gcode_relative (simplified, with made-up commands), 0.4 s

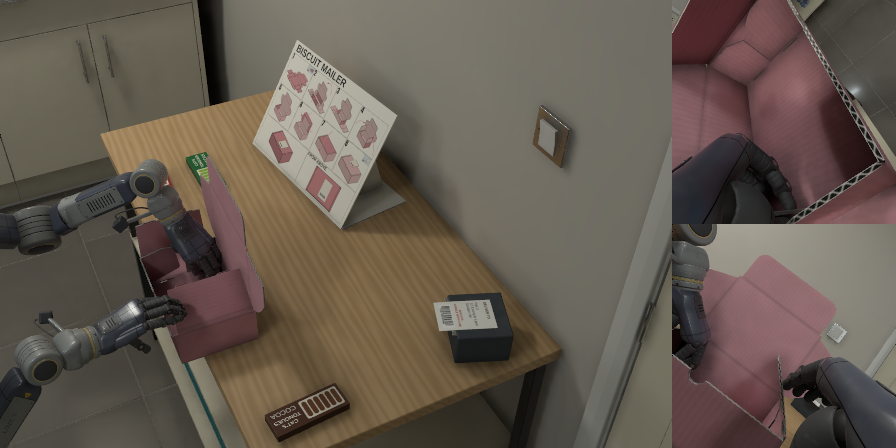R 465 -92 921, 68 11 -72, 71 11 69, 90, tips 15 -6 125, 21 98 126, 4 99 125, -13 100 121, -28 98 105. L 598 116 835, 19 18 -97, -23 96 13, 13, tips 14 -27 126, 20 -39 112, 4 -70 123, -12 -73 122, -28 -74 109. Base. Camera 299 -1198 2092, 33 68 -65, 90 -44 0

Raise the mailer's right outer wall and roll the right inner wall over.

T1 G91 G1 X23.7 Y0.6 Z-0.9 A-0.6 B1.0 C-0.6 S89.6
T2 G91 G1 X0.0 Y0.0 Z0.0 A0.0 B0.0 C0.0 S0.0
